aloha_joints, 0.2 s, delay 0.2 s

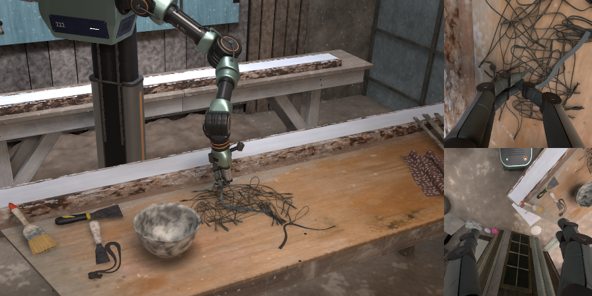R joints 112 -22 3 9 -113 -66, 614 2 594, 0 0 -100, 0 100 0, 126, tips 0 -75 146, 12 74 147, -12 74 147. L joints -17 60 79 -121 78 37, 288 609 68, -19 5 -98, 68 73 -9, 0, tips 0 4 146, 12 -3 147, -12 -4 147. Torso joints 792. Camera 1766 1089 987, -85 -28 -45, -33 94 3
[-0.295, 1.054, 1.375, -2.114, 1.360, 0.651, 0.00, 0.000, 0.004, 0.146, 0.012, -0.003, 0.147, -0.012, -0.004, 0.147, 1.963, -0.382, 0.046, 0.155, -1.979, -1.153, 1.00, 0.000, -0.075, 0.146, 0.012, 0.074, 0.147, -0.012, 0.074, 0.147, 0.792]

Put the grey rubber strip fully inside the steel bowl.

[-0.293, 1.123, 1.408, -2.041, 1.441, 0.673, 0.00, 0.000, -0.002, 0.143, 0.012, 0.001, 0.145, -0.012, 0.001, 0.144, 1.963, -0.382, 0.045, 0.156, -1.978, -1.153, 1.00, 0.000, -0.075, 0.146, 0.012, 0.074, 0.147, -0.012, 0.074, 0.147, 0.792]
